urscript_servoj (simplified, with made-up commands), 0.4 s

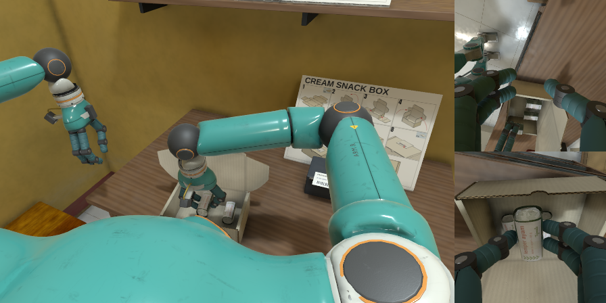R joints 95 29 -80 107 74 -87 16, 402 24 121, 24 -4 -97, 13 99 0, 27, tips 0 -22 145, 12 21 147, -12 22 147. L joints 83 82 -62 102 106 -89 -139, 447 301 231, -1 -14 -99, 100 0 -1, 32, tips 0 25 145, 12 -24 146, -12 -24 146. Torso joints 479. Base. Camera -119 -118 676, 80 12 -59, 12 -99 -4
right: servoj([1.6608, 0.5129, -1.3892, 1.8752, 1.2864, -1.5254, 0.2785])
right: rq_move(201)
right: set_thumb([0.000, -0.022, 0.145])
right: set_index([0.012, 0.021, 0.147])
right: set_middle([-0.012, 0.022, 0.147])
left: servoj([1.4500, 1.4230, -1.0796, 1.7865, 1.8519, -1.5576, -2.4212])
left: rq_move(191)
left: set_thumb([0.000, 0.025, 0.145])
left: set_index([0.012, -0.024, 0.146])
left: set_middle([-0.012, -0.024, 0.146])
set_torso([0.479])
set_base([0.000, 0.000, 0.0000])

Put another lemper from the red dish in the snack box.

right: servoj([1.5775, 0.4886, -1.4564, 1.8235, 1.1844, -1.4585, 0.2599])
right: rq_move(231)
right: set_thumb([0.000, -0.014, 0.143])
right: set_index([0.012, 0.015, 0.145])
right: set_middle([-0.012, 0.016, 0.145])
left: rq_move(189)
set_base([0.000, 0.000, -0.0001])
